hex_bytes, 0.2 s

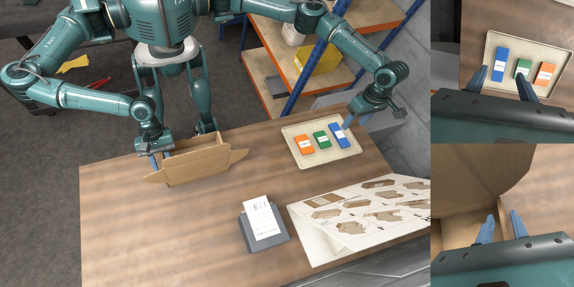R -154 696 260, 17 83 -53, -96 1 -29, 33. L 499 664 417, 4 99 -14, -96 0 -28, 58. Base. Camera 1623, 2 89 45, 100 -2 0

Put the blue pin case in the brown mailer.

84096367C8D177988D9D6800800800800800800783800800800
